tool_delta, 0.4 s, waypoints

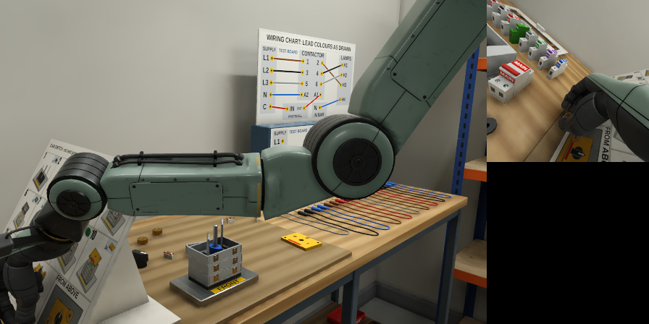R -337 353 532, -7 100 -5, -86 -4 50, 22, tips 19 35 149, 31 77 150, 8 76 149, -13 48 77. Base. Camera 399, 0 19 98, 100 -2 0

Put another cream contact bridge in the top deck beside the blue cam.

R501500489500501498497t500502500i500499500m500500500r500500500 B501500500
